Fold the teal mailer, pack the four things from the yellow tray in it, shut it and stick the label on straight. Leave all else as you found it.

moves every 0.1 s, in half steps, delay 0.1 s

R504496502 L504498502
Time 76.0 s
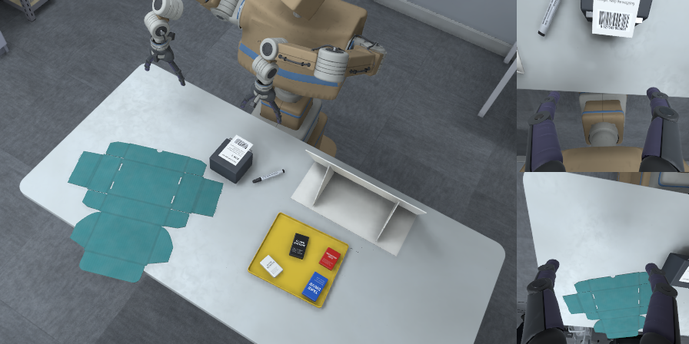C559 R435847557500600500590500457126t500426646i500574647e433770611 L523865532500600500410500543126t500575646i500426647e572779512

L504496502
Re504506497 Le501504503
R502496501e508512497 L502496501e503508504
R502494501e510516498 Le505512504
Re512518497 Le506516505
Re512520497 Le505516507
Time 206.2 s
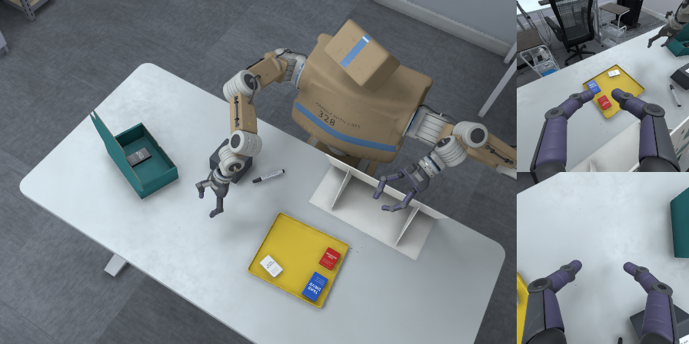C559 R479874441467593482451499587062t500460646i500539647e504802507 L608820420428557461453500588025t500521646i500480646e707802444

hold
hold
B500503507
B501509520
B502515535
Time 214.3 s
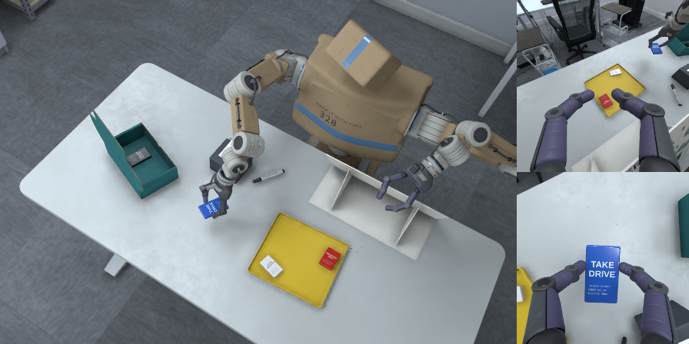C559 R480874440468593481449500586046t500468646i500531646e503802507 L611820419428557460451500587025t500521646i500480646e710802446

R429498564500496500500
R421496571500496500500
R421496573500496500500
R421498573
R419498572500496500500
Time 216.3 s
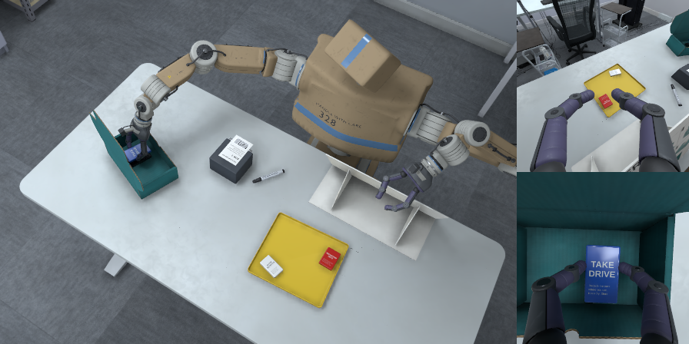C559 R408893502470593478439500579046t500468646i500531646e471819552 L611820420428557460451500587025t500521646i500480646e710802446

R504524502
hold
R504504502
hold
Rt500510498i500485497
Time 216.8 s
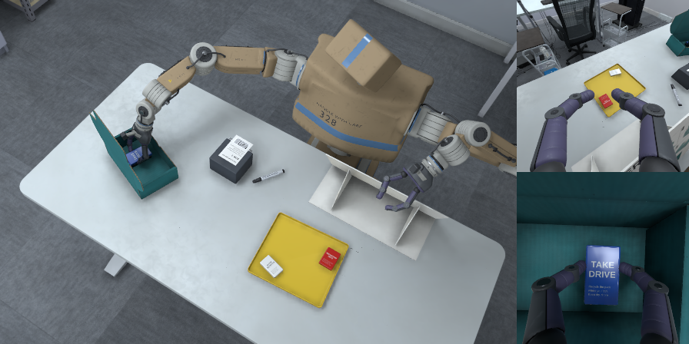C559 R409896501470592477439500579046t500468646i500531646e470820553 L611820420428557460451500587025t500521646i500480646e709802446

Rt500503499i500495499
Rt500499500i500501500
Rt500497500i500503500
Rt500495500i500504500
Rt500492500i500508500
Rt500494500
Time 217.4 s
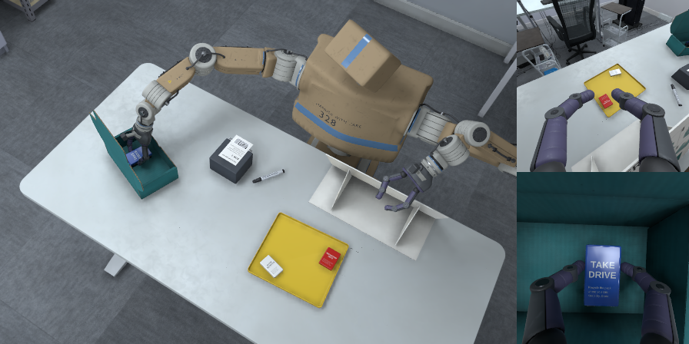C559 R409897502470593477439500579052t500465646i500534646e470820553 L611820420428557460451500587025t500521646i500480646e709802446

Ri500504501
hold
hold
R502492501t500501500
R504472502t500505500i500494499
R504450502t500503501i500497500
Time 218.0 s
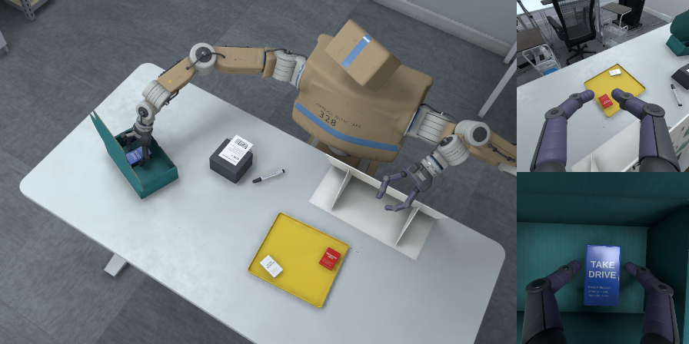C559 R409897502470593477439500579064t500459646i500540647e470820553 L611820420428557460451500587025t500521646i500480646e709802446

R504426502t500505500i500492499
R504408500t500500501i500500501
R516406490500496500500i500501500
R530414479501492498500t500499500
R555442460501480498500
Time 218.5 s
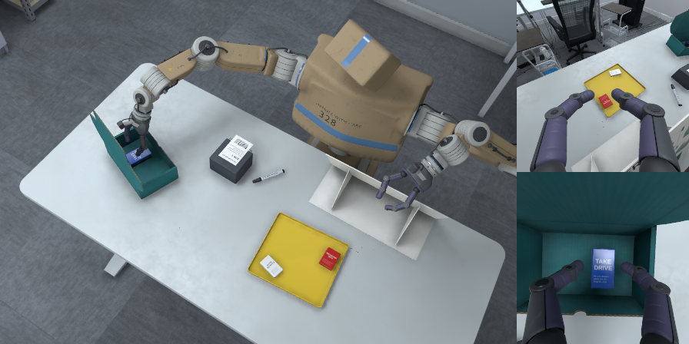C559 R410876500470593476438500578057t500463647i500536647e473809550 L611820420428557460451500587025t500521646i500480646e709802446

R574472443500470500500
R583494438500468500500
R584500436500468500500
R581502437500468500500
R581502437499468497500
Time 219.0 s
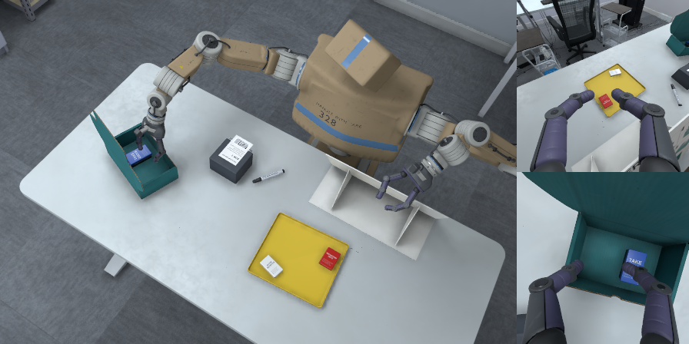C559 R430871484477593470419499559057t500463646i500537646e474806550 L611820420428557460451500587025t500521646i500480646e709802446

R581500439499470497500
R581500437498468499500
R582502435500468500500
R581502437500468500500
R581500437498468499500
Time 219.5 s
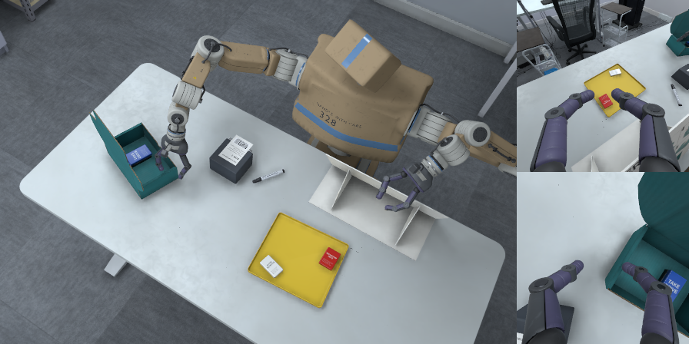C559 R449872468486593465407500537057t500463646i500537646e476805544 L611820420428557460451500587025t500521646i500480646e709802446

R581500437498468499500e522490450
R581500437499468497500
R579500438500470500500
R580500436500470500500
R580500436498468499500
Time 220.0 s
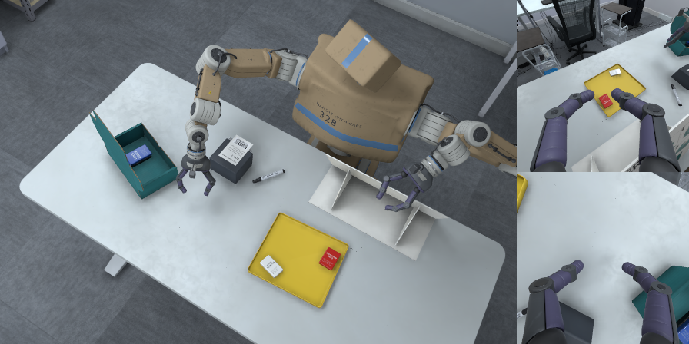C559 R470873451497593463400500508057t500463646i500537646e482803531 L611820420428557460451500587025t500521646i500480646e710802446

R580502436498468499500
R579500438498470499500
R578500440498470499500
R575500441500470500500
R569500444500472500500
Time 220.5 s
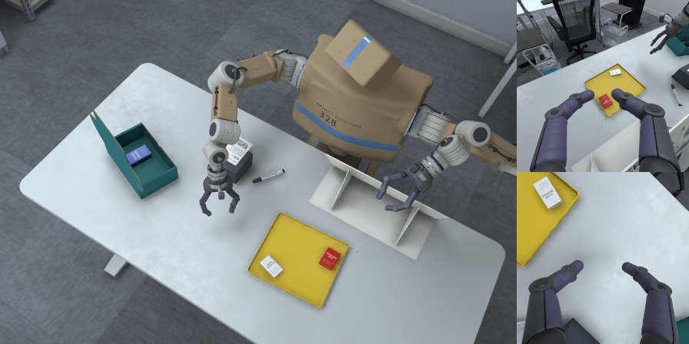C559 R494874432509593464403500477057t500463646i500537646e497804511 L611820419428557460451500587025t500521646i500480646e710802446

R564500451498476499500
R538498472497486501500
R512498493
hold
hold
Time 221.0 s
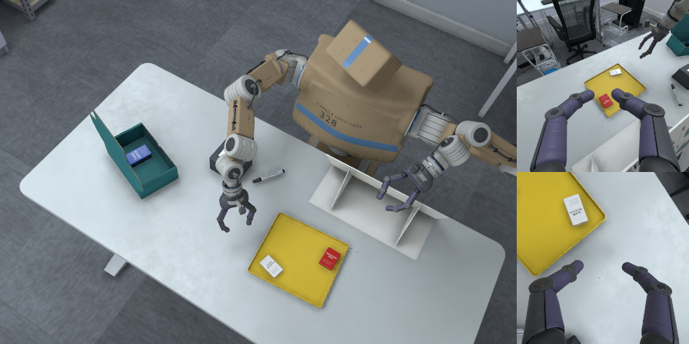C559 R505874423513593465407500463057t500463646i500537646e505805504 L611820419428557460451500587025t500521646i500480646e710802446

hold
hold
R499498506
hold
hold
R498498504
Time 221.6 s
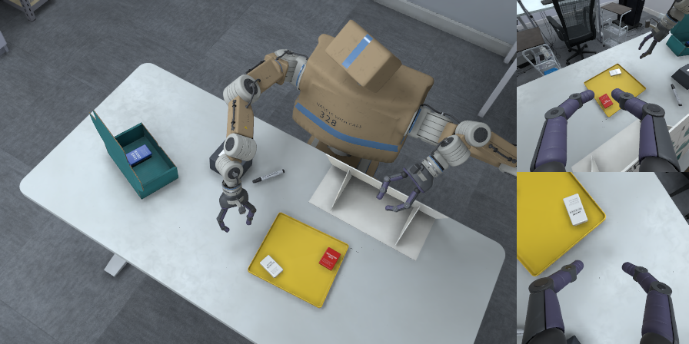C559 R505874423513593465407500464057t500463646i500537646e505805504 L611820419428557460451500587025t500521646i500480646e710802446

hold
hold
B500498504
B500493516
B500487533
B500481548
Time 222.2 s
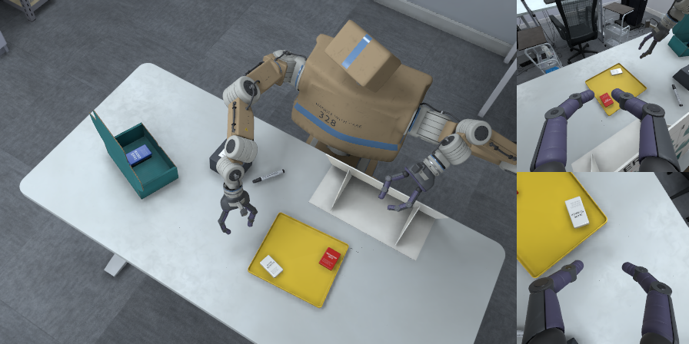C559 R508874419515593466409500459057t500463646i500537646e504805501 L615820421430557457447500585025t500521646i500480646e711802452

R500498504 B501477558
B501474566
B501473569
B501475563
B501478555
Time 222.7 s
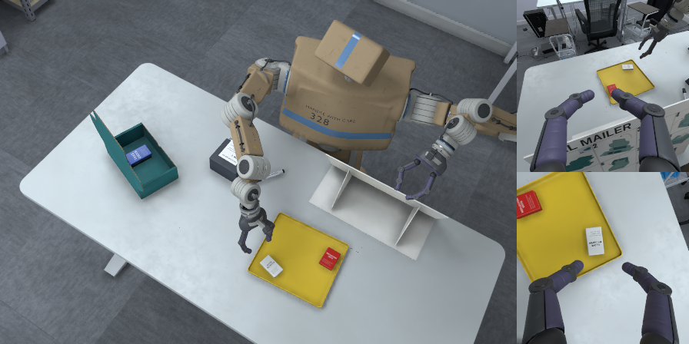C559 R526874404523593470421500439057t500463646i500537646e503805482 L629820431442557442429500570025t500521646i500480646e716802483

B501484541
B500490525
hold
hold
hold
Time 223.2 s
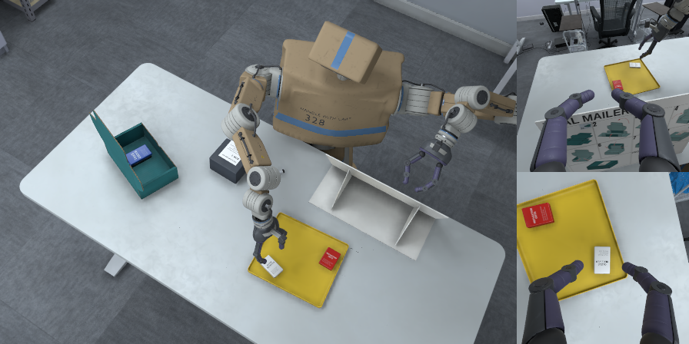C559 R533874400525593472426500433057t500463646i500537646e504805476 L634820435447557437423500564025t500521646i500480646e716802494

hold
hold
R498522504
R499548502500498500500
R500564500500496500500
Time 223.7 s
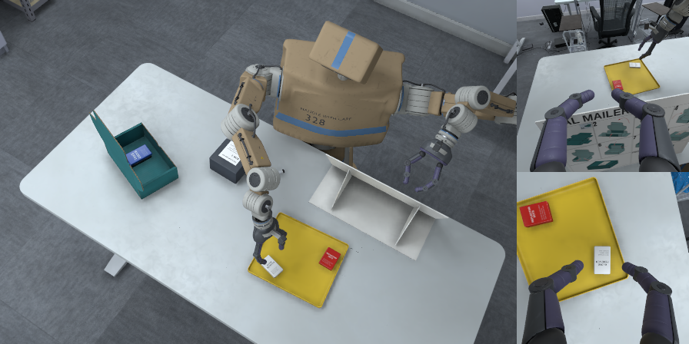C559 R533879399525593472426500432057t500463646i500537646e503808475 L634820435447557437423500564025t500521646i500480646e716802494

R501568503
R500568504
R499564502t500505500i500495500
R499550502
R499534502t500505500i500495500
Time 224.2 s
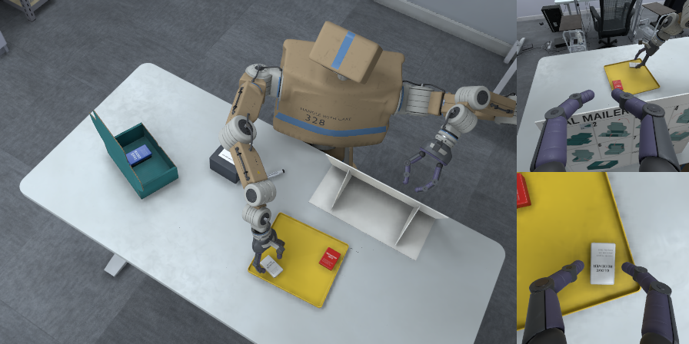C559 R533895399525593473427500431053t500465646i500535647e502816473 L634820434447557437423500564025t500521646i500480646e716802494

R498518504t500505500i500495500
Rt500505500i500495500
Rt500505500i500495500
R496504503500500500500t500505500i500495500
Rt500505500i500495500
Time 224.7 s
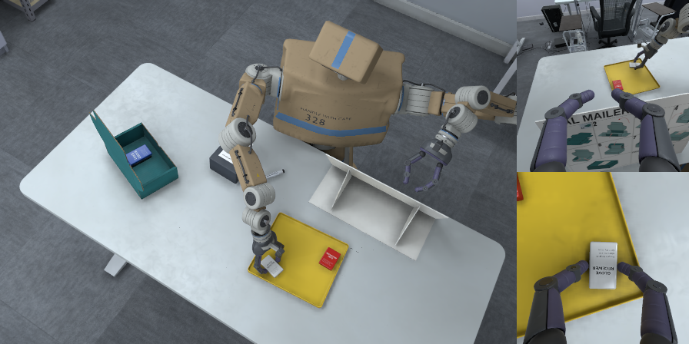C559 R533898399526593473427500431042t500470646i500529646e502819472 L634820435447557437423500564025t500521646i500480646e716802494

Rt500505500i500495500
Rt500502500i500499500
Rt500506498i500492498
Rt500512496i500484495
R496502503t500515496i500480494
R498498504
R498492504
R498480504
R498468504t500509498i500487497
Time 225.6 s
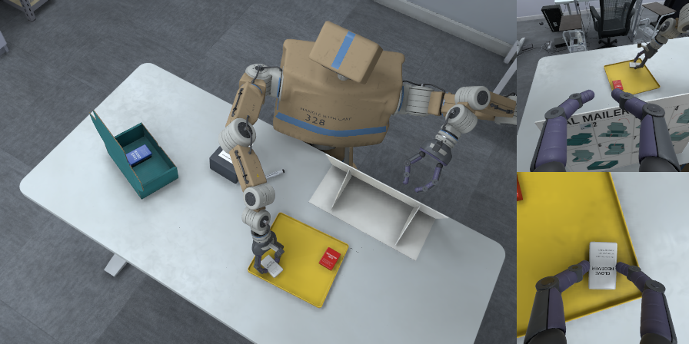C559 R533898399526593473427500431036t500473646i500526646e502818473 L633820434447557437423500564025t500521646i500480646e716802494

R497458505t500505499i500492498
R498452504
R498448504
R500444504
R500442504
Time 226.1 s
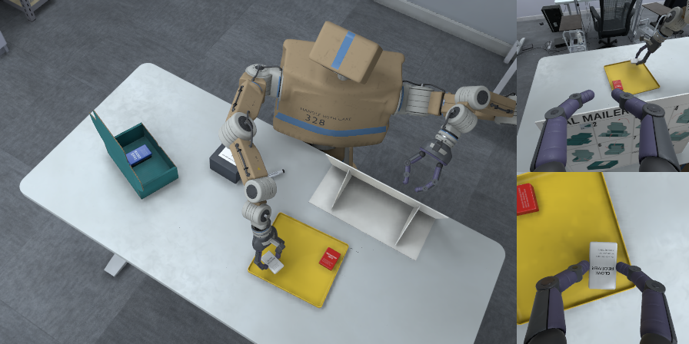C559 R533886399526593472427500431037t500473646i500527646e502811474 L634820434447557437423500564025t500521646i500480646e716802494

R498446504
R498452504
R498460504
R498474504
hold
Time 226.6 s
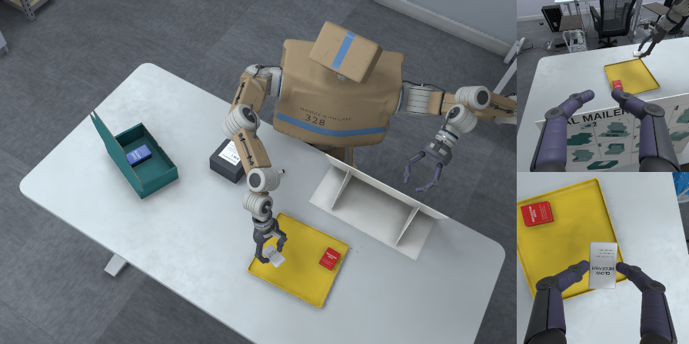C559 R533874399526593473427500431037t500473646i500527646e505805476 L634820434447557437423500564025t500521646i500480646e716802494

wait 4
R500498504
hold
hold
hold
B500501496
B500506485
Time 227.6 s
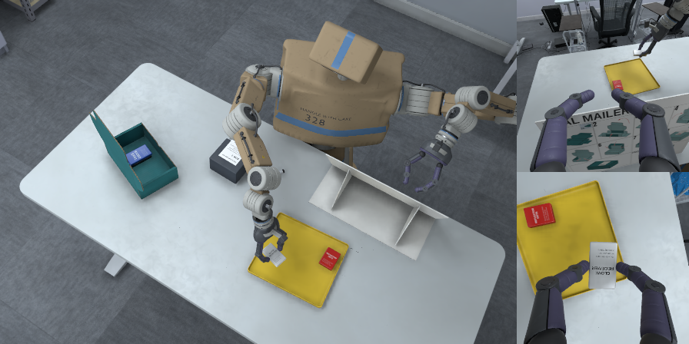C559 R533874399526593473427500431037t500473646i500527646e505805476 L633820434447557437423500564025t500521646i500480646e716802494

B501512469
R501498503 B502518453
B502522440
B502525434
B502526431
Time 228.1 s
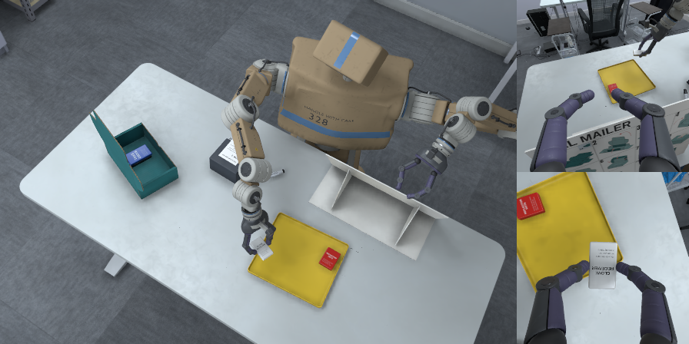C559 R519874408521593469417500444037t500473646i500527646e503805490 L624820427438557446434500575025t500521646i500480646e714802469

B502525434
B502523440
B502518452
B501512468
B500506485
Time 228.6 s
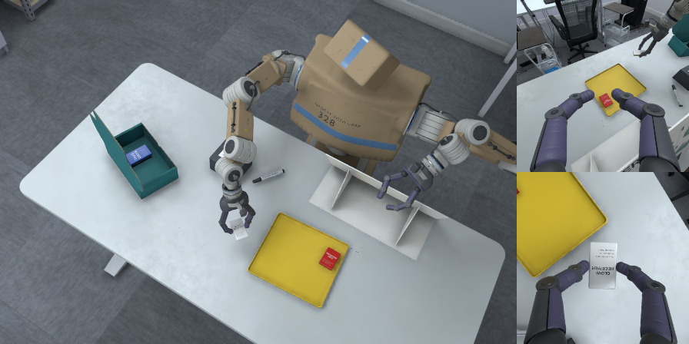C559 R504874423514593465407500462037t500473646i500527646e504805505 L610820419428557461452500588025t500521646i500480646e708802444

hold
hold
hold
hold
R474498525500510500500
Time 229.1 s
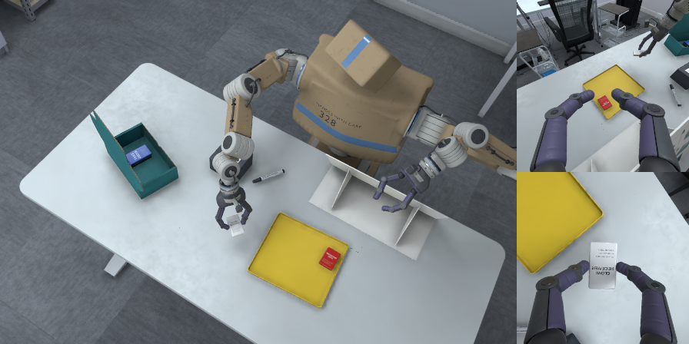C559 R502874424513593465407500464037t500473646i500527646e505805506 L609820419427557462453500588025t500521646i500480646e708802443

R447498550500522500500
R428496567498528499500
R426496571500530500500
R423498572500532500500
R423498572500532500500t500507498i500490498
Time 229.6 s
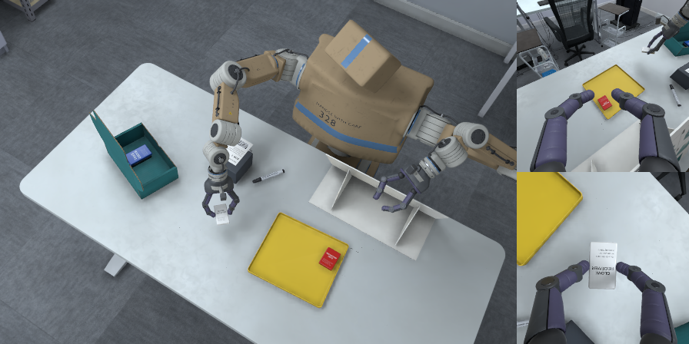C559 R489874436507593463402500482037t500473646i500527646e492803518 L608820419427557462453500588025t500521646i500480646e708802443

R423498572501532498500t500506498i500491498
R421496571503532499500
R421498573502532501500
R421498571500534500500i500490498
R421498571500534500500i500491498
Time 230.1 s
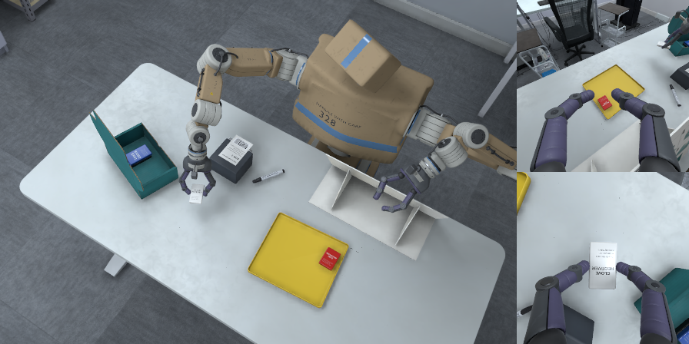C559 R465874457495593463401500515037t500473646i500527646e480803538 L608820419427557462453500588025t500521646i500480646e708802443

R422498569502532501500
R423498572502532501500
R423498572502532501500
R422496569500532500500
R422496569500534500500i500490498
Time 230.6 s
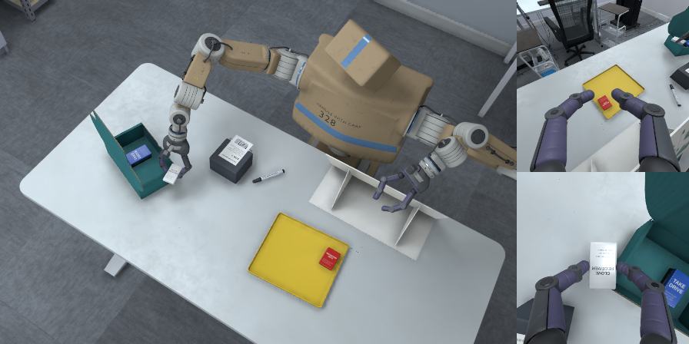C559 R444874475484593466410501544037t500473646i500527646e475806550 L608820419427557462453500588025t500521646i500480646e708802443

R422496569501534503500i500491498
R424496570501532503500i500490498
R424498570500532500500
R424502570500532500500i500491498
R430520562502530501500t500507498i500489497
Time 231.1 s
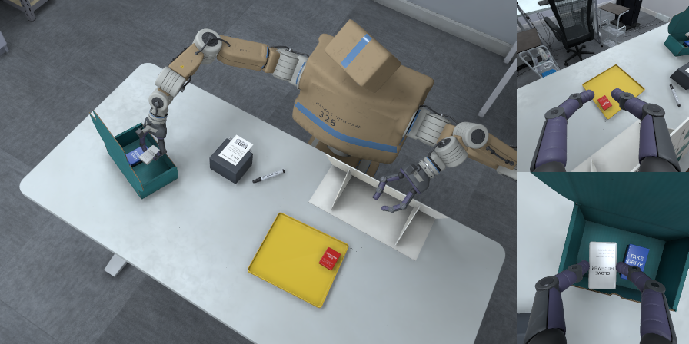C559 R422874494475593472427501569037t500472646i500527646e474808556 L608820419427557462453500588025t500521646i500480646e708802443

R442542552501526503500t500509498i500487496
R465562532501516503500t500510498i500485496
R486572515t500511497i500483495
R498562504t500513496i500481494
R504544502
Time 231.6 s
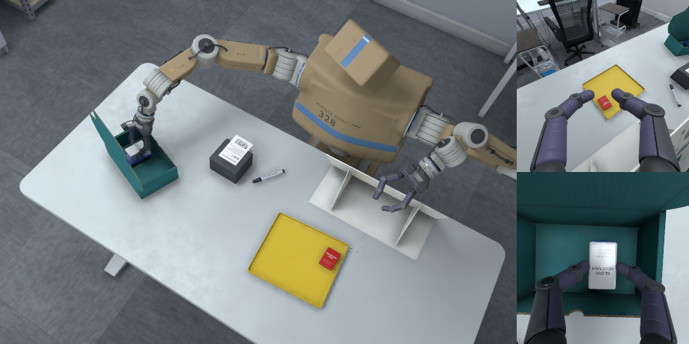C559 R411889504471593478439500579037t500473646i500526646e471817556 L608820419428557462453500588025t500521646i500480646e708802443

R504522500t500511497i500484495
Rt500506498i500489497
Rt500507499i500487497
Rt500509498i500485496
Rt500508498i500488497
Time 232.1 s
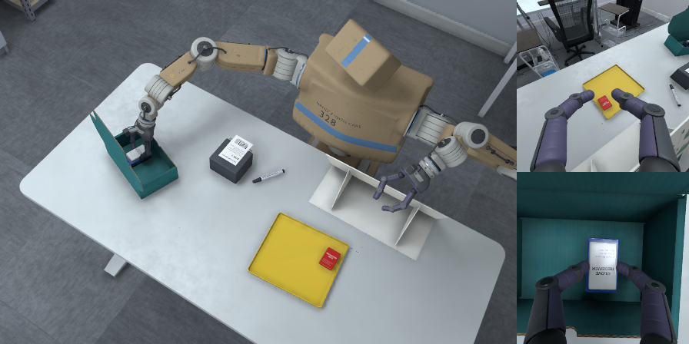C559 R411893503470593477439500579037t500473646i500526646e471818557 L608820419428557462453500588025t500521646i500480646e708802443

R504500502t500503499i500496499
Rt500499500i500501500
Rt500497500i500503500
Rt500495500i500505500
Rt500492500i500507500
Rt500492500i500507500
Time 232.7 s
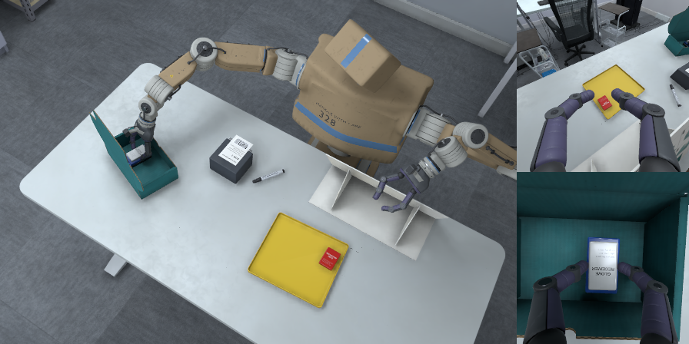C559 R411894504471593477439500579047t500468646i500532646e471818557 L608820419428557462453500588025t500521646i500480646e708802443

Rt500495500i500504500
Rt500499501
Ri500500501
R502492501t500494500i500507500
R502472501t500485500i500516501
R504450502
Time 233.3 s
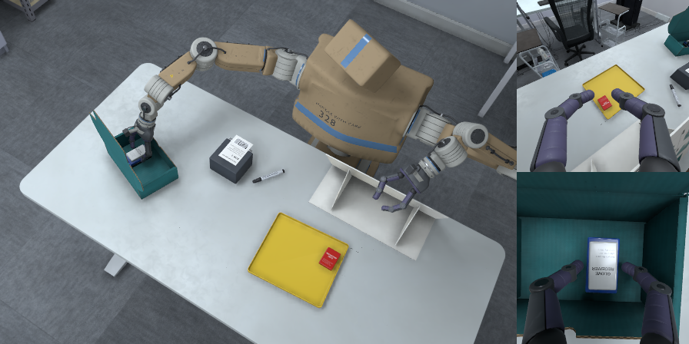C559 R411893504471593477439500579061t500461646i500538646e471818557 L608820419428557462453500588025t500521646i500480646e708802443

R504426500i500510500
R508408497
R526412488500494500500
R550428475500484500500
R574460462500476500500
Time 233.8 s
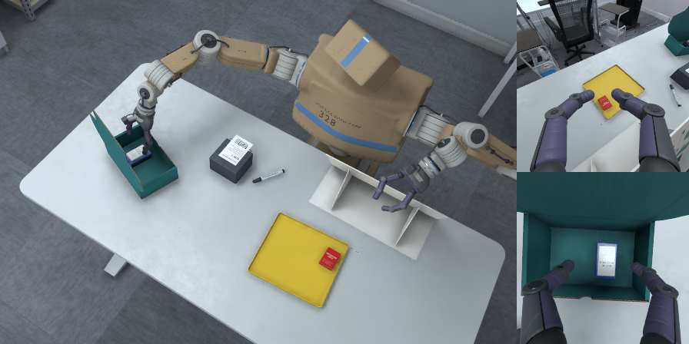C559 R416872500472593475434500576085t500449646i500551647e474808557 L608820419428557462453500588025t500521646i500480646e708802443

R590486452500470500500
R595498450501468498500
R596500448501468498500
R592502451501468498500
R595502450501468498500
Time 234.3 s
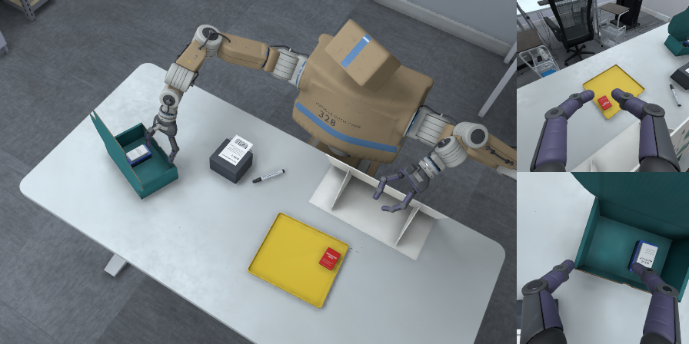C559 R440870487479593469416499554086t500449646i500551647e474807558 L608820419428557462453500588025t500521646i500480646e708802443

R595502450498468499500
R593502449498468499500
R592502451499468497500e509486467
R592500451499468497500
R590500452499470497500
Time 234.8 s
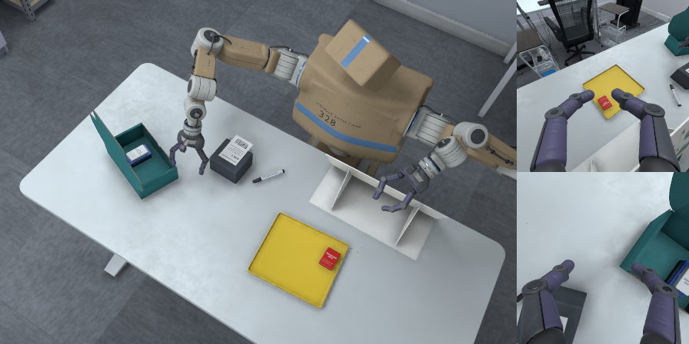C559 R465871473489593464404499528086t500449646i500551647e476804552 L608820419428557462453500588025t500521646i500480646e708802443

R591500450501470498500
R591500450500468500500
R591500450498468499500
R590500452498468499500
R592500451498468499500
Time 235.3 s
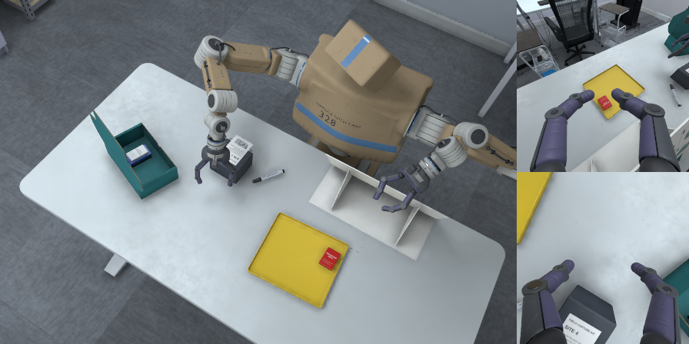C559 R489872459500593463400500499086t500449646i500551647e480802539 L608820419428557462453500588025t500521646i500480646e708802443

R592502451500468500500
R591500450501470498500
R591500450499470497500
R588500451498470499500e545494439
R588500451498468499500
